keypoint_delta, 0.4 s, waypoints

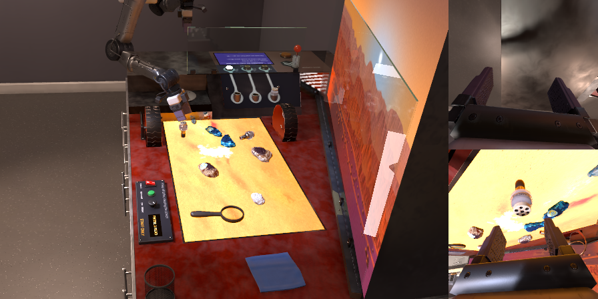R -125 881 1796, 42 90 -11, 24 0 97, 66. L -169 680 2473, 0 100 0, 17 0 -99, 94. Base. Camera 1757, 3 50 86, 100 -6 0

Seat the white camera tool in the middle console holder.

R501538503501499499501499499 L500500500 B500500500
